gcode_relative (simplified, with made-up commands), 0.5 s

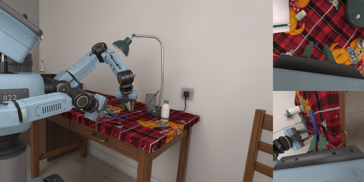R 330 354 71, -12 86 -49, 1 -49 -87, 7. L 268 526 66, -26 39 -88, 82 57 1, 36. Camera 981 -156 319, -68 72 -15, 71 70 7

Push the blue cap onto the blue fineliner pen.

T1 G91 G1 X0.0 Y0.0 Z0.0 A0.0 B0.0 C0.0 S0.2
T2 G91 G1 X-5.5 Y1.8 Z-33.1 A5.0 B3.4 C-1.6 S36.2
